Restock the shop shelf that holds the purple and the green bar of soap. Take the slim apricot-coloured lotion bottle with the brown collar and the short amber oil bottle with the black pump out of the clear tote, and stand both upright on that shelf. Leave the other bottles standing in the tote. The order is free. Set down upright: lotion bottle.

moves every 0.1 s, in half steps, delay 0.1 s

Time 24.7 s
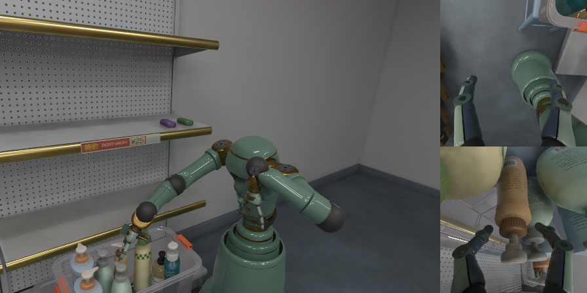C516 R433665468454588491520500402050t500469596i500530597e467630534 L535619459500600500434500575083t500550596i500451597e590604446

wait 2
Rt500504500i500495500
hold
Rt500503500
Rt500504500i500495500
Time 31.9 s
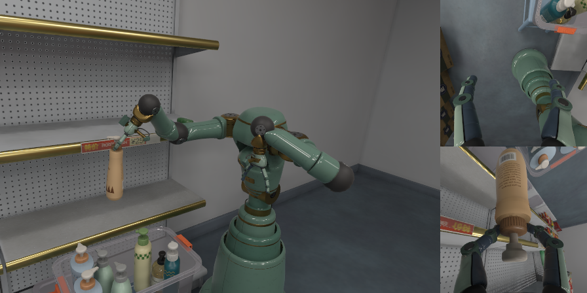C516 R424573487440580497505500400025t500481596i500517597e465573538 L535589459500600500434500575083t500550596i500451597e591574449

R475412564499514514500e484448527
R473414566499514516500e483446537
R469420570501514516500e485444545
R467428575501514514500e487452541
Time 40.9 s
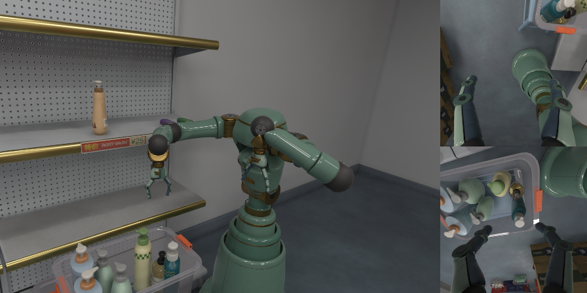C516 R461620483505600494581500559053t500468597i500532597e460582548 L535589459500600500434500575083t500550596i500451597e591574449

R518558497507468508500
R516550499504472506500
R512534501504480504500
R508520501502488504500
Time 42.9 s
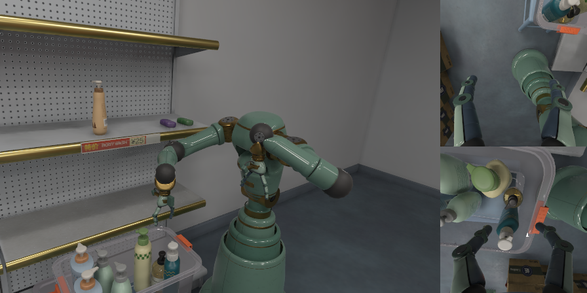C516 R465641481500600500563500578053t500468597i500532597e464603545 L535596459500600500434500575083t500550596i500451597e590580449

L502498504
hold
hold
R500516502t500501500i500498500
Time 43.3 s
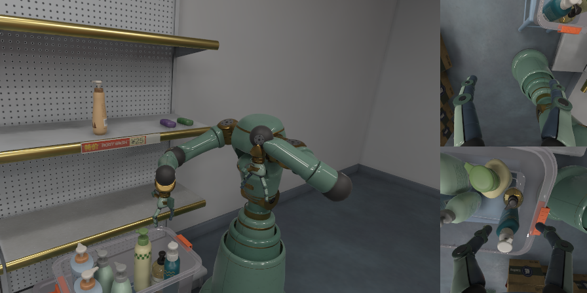C516 R465641482500600500563500578053t500468597i500532597e464604545 L535596459500600500434500575083t500550596i500451597e591580449

R500536502t500503500i500495500
R500560504t500509500i500487499
R500578502500502500500t500502500i500496500
R500586502t500498500i500503500
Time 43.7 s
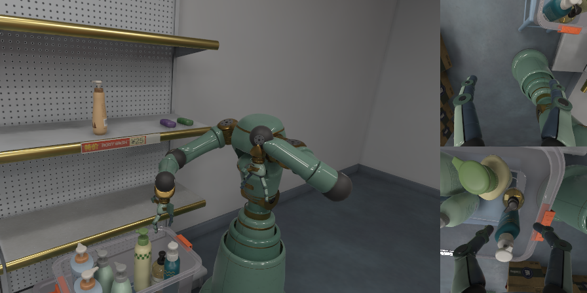C516 R465653481500600500563500578039t500474597i500523597e467609545 L535596459500600500434500575083t500550596i500451597e591581449

R500588502t500496500
R500586502
R500578502
R500560502
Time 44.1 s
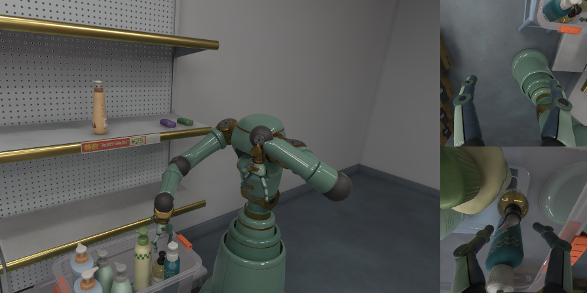C516 R465670481500600501563500577048t500470597i500529597e472616543 L535596459500600500434500575083t500550596i500451597e591581449

R500542504500502500500
R502530504
R502522502
R500512502
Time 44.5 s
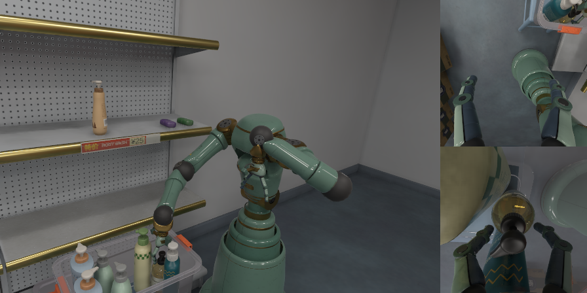C516 R465679481500600501564499577049t500470597i500529597e476618541 L535596459500600500434500575083t500550596i500451597e590581449

hold
hold
R502498504t500505500i500495500
hold
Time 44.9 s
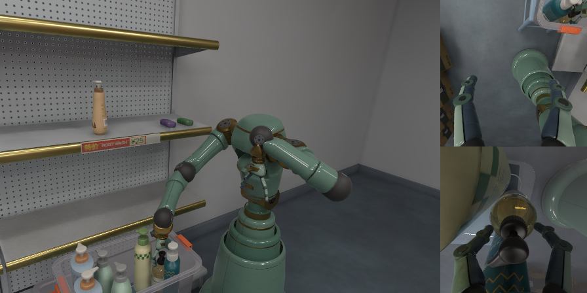C516 R465680481500600501564500577045t500472597i500528597e476618541 L535596459500600500434500575083t500550596i500451597e590581449

Rt500505500
Rt500505500i500495500
Rt500505500i500495500
Rt500505500i500495500
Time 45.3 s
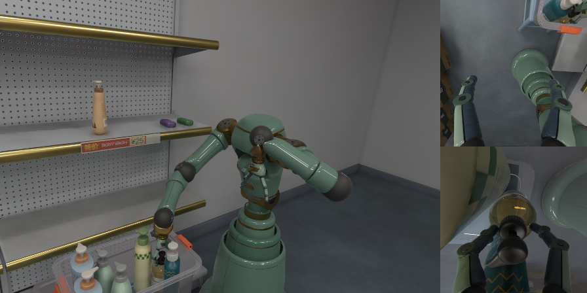C516 R465680481500600501564500577034t500478597i500523597e476618541 L535596459500600500434500575083t500550596i500451597e590581449

Rt500505500i500495500
Rt500501500i500494500
Ri500494500
Rt500506498i500494498
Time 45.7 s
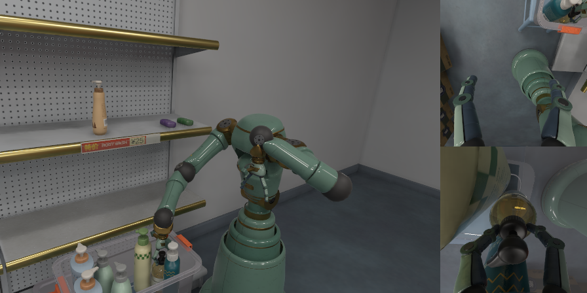C516 R465680481500600501564500577030t500479597i500519598e476618541 L535596459500600500434500575083t500550596i500451597e590581449

Rt500513496i500486495
R500498502t500515496i500484494
Rt500513496
Ri500483494
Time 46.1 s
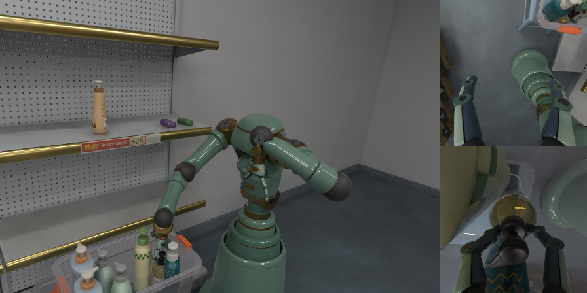C516 R465680481500600501564499577026t500481596i500518597e476618541 L535596459500600500434500575083t500550596i500451597e590581449

hold
R500494502
R500492502
R500488502
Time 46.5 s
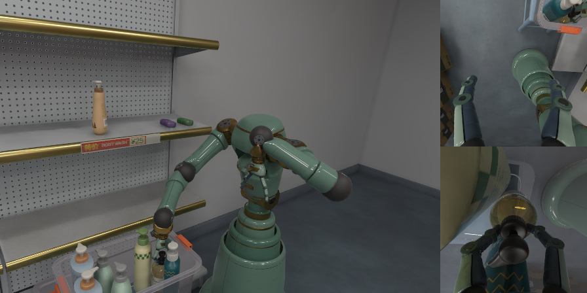C516 R465680481500600501564499577026t500481596i500518597e476618541 L535596459500600500434500575083t500550596i500451597e590581449

R500484504t500514496i500481493
R500478504t500515495i500479492
R502474502t500517494i500477490
R502470502
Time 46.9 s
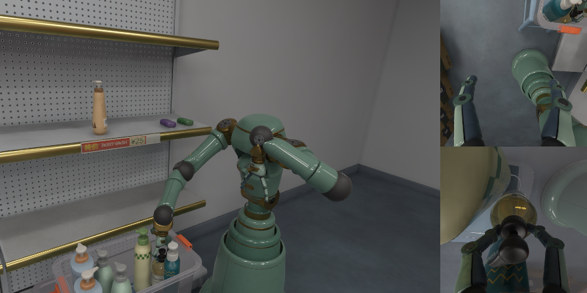C516 R465676481500600501564499577026t500482596i500518597e474617542 L535596459500600500434500575083t500550596i500451597e591581449

R500464502t500516494
R500466502
R500472502
R500482504
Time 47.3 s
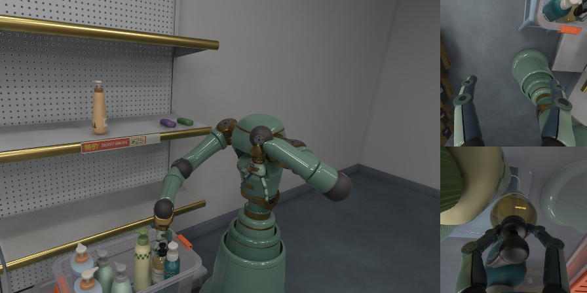C516 R465670481500600501564500577026t500482596i500518597e472615543 L535596459500600500434500575083t500550596i500451597e591581449

hold
hold
hold
hold
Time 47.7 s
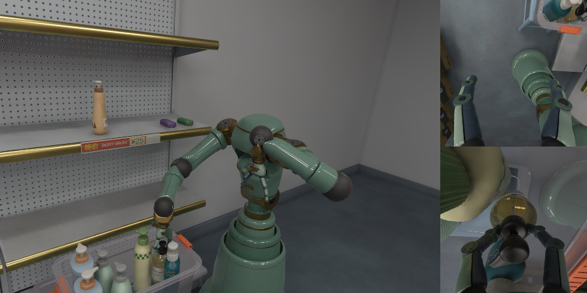C516 R465670481500600501564500577026t500482596i500518597e472615543 L535596459500600500434500575083t500550596i500451597e591581449

R500492502 L500494504
R500480502e506486498 L500482504e496486500
R500466502498500500500e510472497 L500468504e498470502
R502454502e512460497 L502456504e498460502
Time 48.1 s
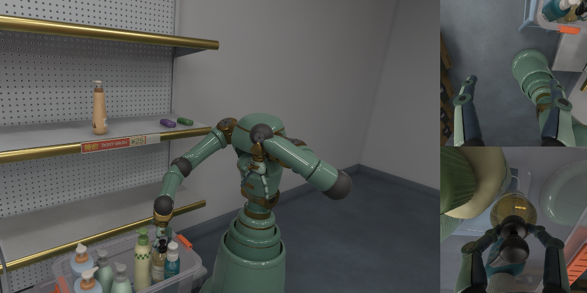C516 R465666481500600500564500577026t500482596i500518597e472612544 L535592459500600500434500575083t500550596i500451597e591577449

R502444504e512458497 L502446504e494458502
R500446504e512456495 L500448504e494456502
R500450502e512454495 L498452502e496456502
R500456502e512456493 L500456502e496460502
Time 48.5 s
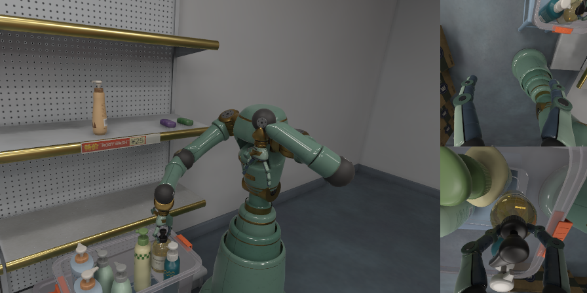C516 R465655481500600500564500577026t500482596i500518597e474603544 L535581459500600500434500575083t500550596i500451597e590567450

R500458502e512458493 L500460504e498462502
R500460504e512460495 L500462504e498464502
R502458504e512460495 L500460502e498464502
R502458504e514458493 L500460502e496462502
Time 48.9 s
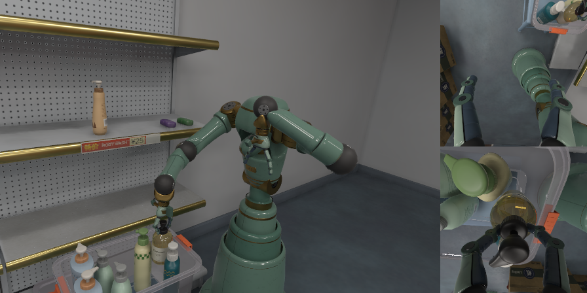C516 R465647481500600500564500577026t500482596i500518597e476595543 L535573459500600500434500575083t500550596i500451597e590559451

R502458502e516456493 L500462504e498460502
R500466504e517458491 L500468504e500462504
R500480504e515472491 L500480502e500474502
hold
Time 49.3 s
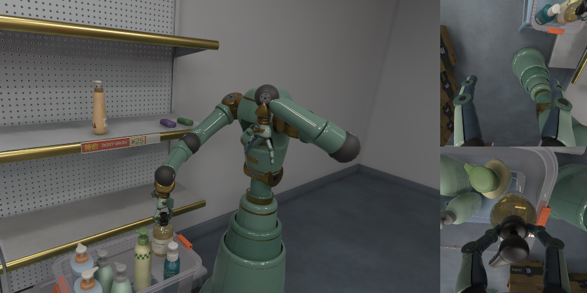C516 R465640481500600500564500577026t500482596i500518597e479587542 L535567459500600500434500575083t500550596i500451597e591551451

hold
R500494502500500500500
L500496504
R500494504
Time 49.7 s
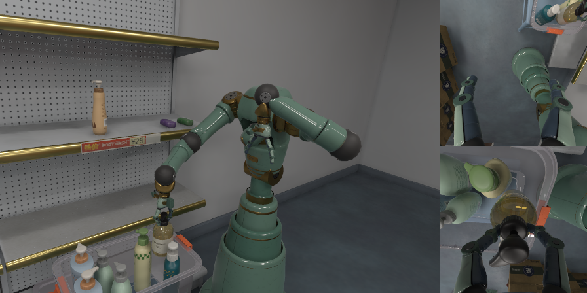C516 R465641481500600500564500577026t500482596i500518597e480587542 L535567459500600500434500575083t500550596i500451597e591551451

hold
hold
R500478504
R500458504
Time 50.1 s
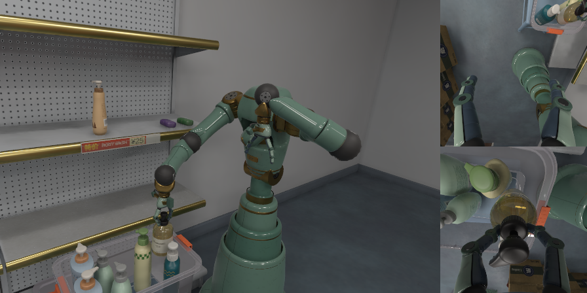C516 R465639481500600500564500577026t500482596i500518597e479587543 L535567459500600500434500575083t500550596i500451597e591551451

R502430504
R500408504
R495394510
R490390523500504500500
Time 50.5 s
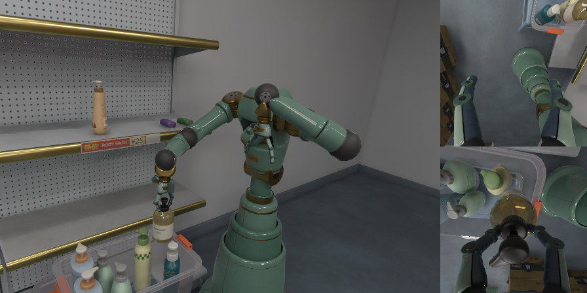C516 R464622482500600500564500577026t500482596i500518597e474582545 L535567459500600500434500575083t500550596i500451597e591551451

R481396539500512500500e462464527
R470404554500518500500e453454541
R464410563500522500500e448442552
R463414567500522500500e450432560
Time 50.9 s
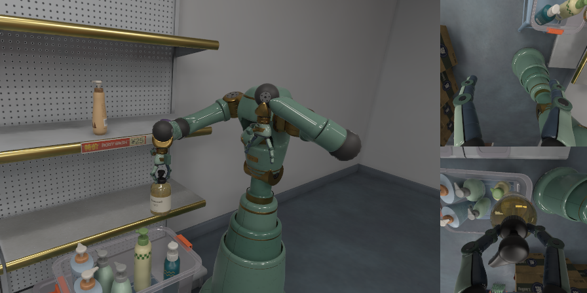C516 R458601492500600500573500568026t500482596i500518597e464572554 L535567459500600500434500575083t500550596i500451597e591551451

R463416569500522500500e458430559
R461418569500522498500e466426563
R461418569500522498500e474424560
R463416569500522500500e482424557
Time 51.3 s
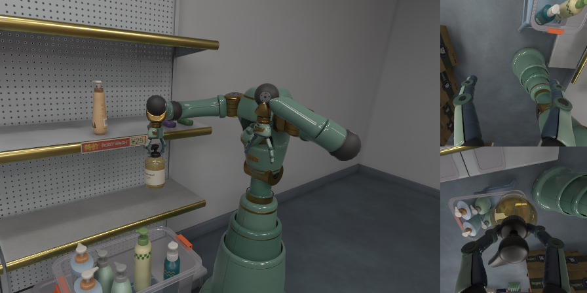C516 R450584507500600500583500555026t500482596i500518597e456556568 L535567459500600500434500575083t500550596i500451597e591551451

R463416569500522500500e492426557
R461418569500522500500e496432554 Le498496500
R459424573500524500500e504434554
R457432577500524500500e508448554
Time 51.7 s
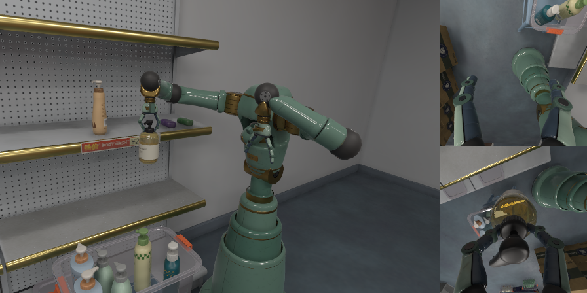C516 R441567522500600500592500540026t500482596i500518597e455541581 L535567459500600500434500575083t500550596i500451597e591551451

R456440579500522500500e510458549
R454452582500518500500e509474545
R452462584500516500500e511484547
R452474586500514500500e511488543
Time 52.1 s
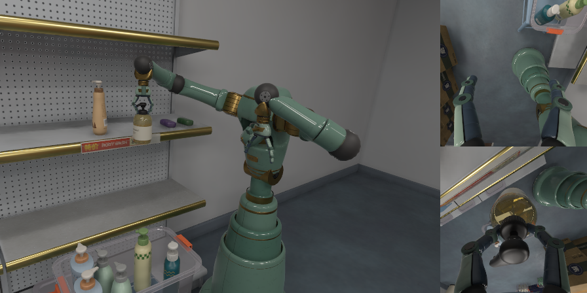C516 R431557539500600500596500526026t500482596i500518597e458535593 L535567459500600500434500575083t500550596i500451597e591551451

R452484586502512500500e509496535
R452490584502512502500e508500531
R456494579500510502500
R459498575500510500500
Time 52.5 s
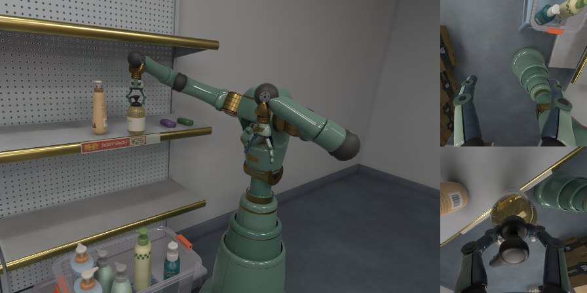C516 R420555557500600500598500518026t500482596i500518597e460535601 L535566459500600500434500575083t500550596i500451597e591551451

R465498565500508500500
R470498554500508500500
R479500542500506500500
R486504531500504502500
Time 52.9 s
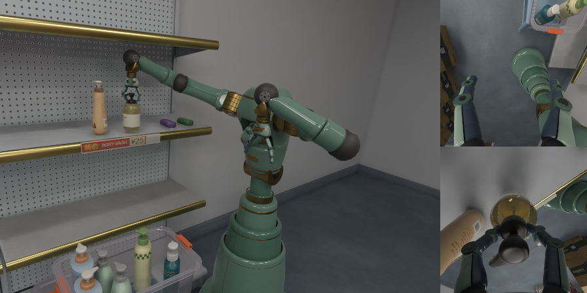C516 R413556570500600500599500512026t500482596i500518597e461536604 L535566459500600500434500575083t500550596i500451597e591551451

R491508521
R497512510
R500514504
R504514500
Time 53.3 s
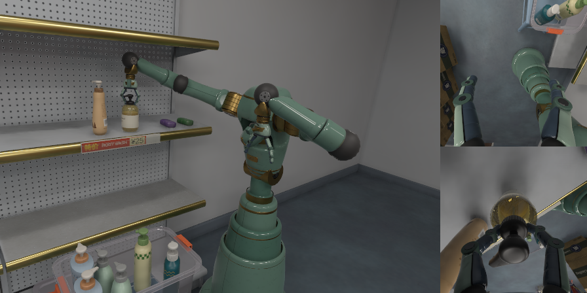C516 R411559572500600500599500511026t500482596i500518597e461538606 L535566459500600500434500575083t500550596i500451597e591551451

R504508500
hold
hold
R502506500t500513496i500484494
